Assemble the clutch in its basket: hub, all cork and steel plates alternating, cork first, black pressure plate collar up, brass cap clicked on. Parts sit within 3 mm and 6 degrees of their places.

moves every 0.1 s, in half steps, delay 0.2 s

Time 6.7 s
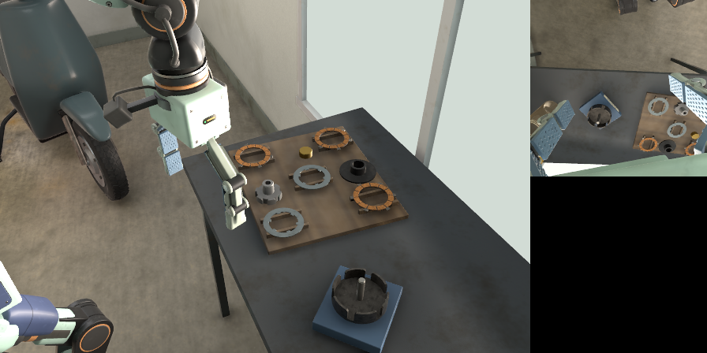C541 R473615377501600500435500576138e393508373

hold
B504501497
B514502490
B527503480
B539505471
B550506464
B557506458
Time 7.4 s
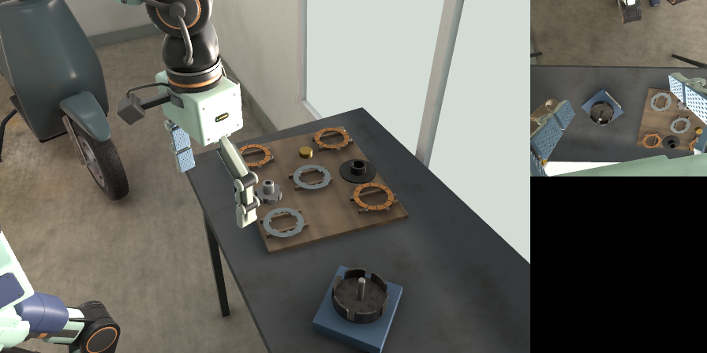C541 R478615378501600500438500578138e397508376

B561506455
B561507455
B558506458
B553506461
B545505467
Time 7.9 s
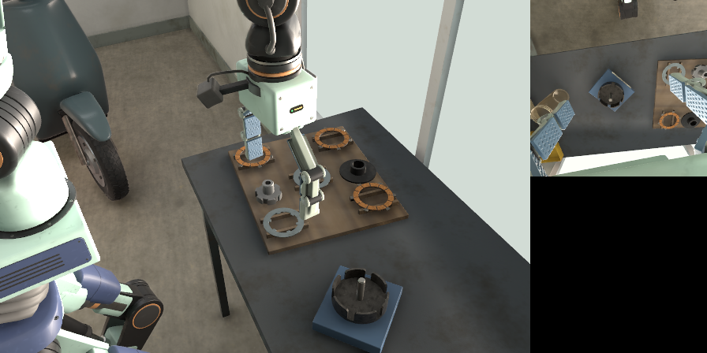C541 R502615382501600500451500587138e420508392

B533504475
B520502484
hold
hold
hold
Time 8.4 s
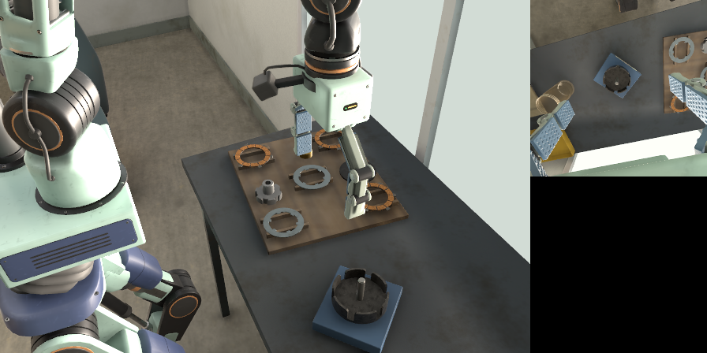C541 R517615382500600500460500592138e438508402

hold
hold
hold
R497504510
R493508525
